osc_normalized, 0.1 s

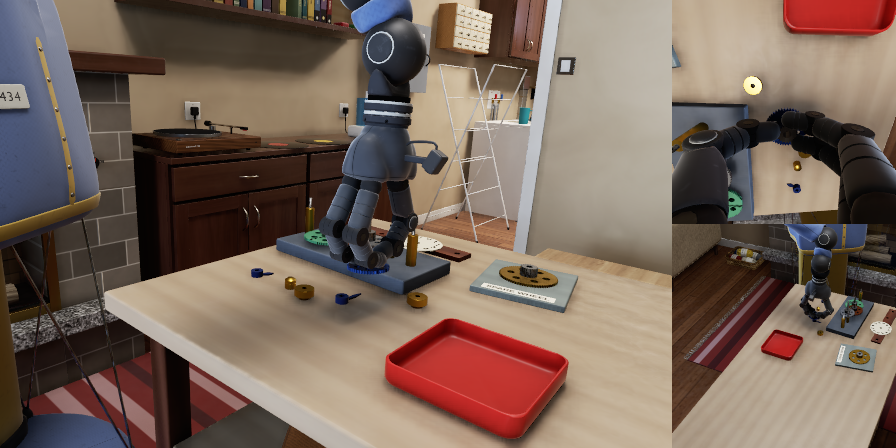R 793 -195 61, -4 -5 -100, -55 -83 6, 6, tips 0 -16 158, 15 6 160, -15 20 160. Camera 845 -823 278, -15 95 -26, 98 17 4

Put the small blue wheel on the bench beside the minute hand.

[-0.013, -0.089, -0.072, 0.000, 0.000, 0.000, 1.00, 0.000, 0.000, 0.000, 0.000, 0.000, 0.000, 0.000, 0.000, 0.000]
